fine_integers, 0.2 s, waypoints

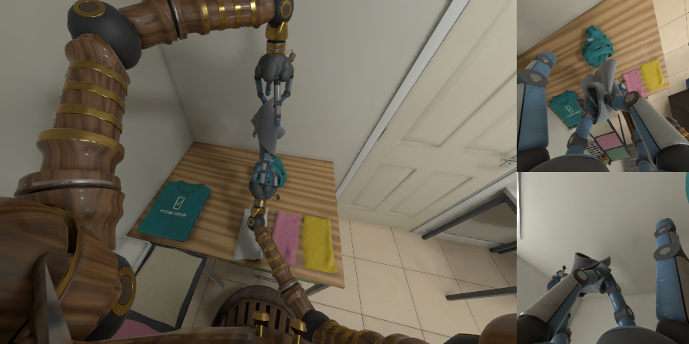R 694 80 1059, 88 -3 47, 4 100 -1, 0, tips 0 -7 180, 125 0 174, 0 13 183, -116 0 177. L 755 81 1328, 0 0 -100, 29 -96 0, 1, tips 0 12 178, 115 0 177, 10 -9 179, -116 0 177. Base. Head 11 49. Camera 114 16 1672, 64 12 -76, 18 -98 0
69356,7975,105905,118,10841,-414,40,0,-726,18021,12486,5,17372,19,1274,18341,-11602,2,17651,75548,8056,132756,-31075,-4574,10,126,0,1208,17804,11508,-12,17711,1009,-877,17900,-11550,-6,17688,0,0,0,1844,8549

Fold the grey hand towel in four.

69483,7272,106439,-633,10996,118,0,0,778,17158,12850,5,17130,14,-1490,16707,-11596,2,17644,75411,8633,132447,-31260,-3937,26,0,0,-104,17014,11548,-11,17676,2,1386,16455,-11513,-6,17704,1,-1,0,1844,8549
